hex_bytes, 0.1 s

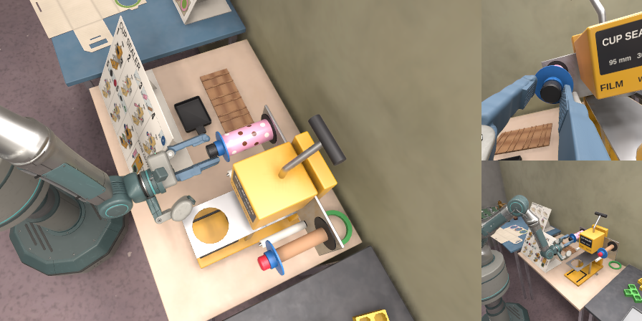R -16 739 299, 91 0 41, 36 52 -78, 43. Base. Camera 1763, 6 93 37, 100 -7 0

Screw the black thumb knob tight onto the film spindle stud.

8327FE8038047FA54C848800800800
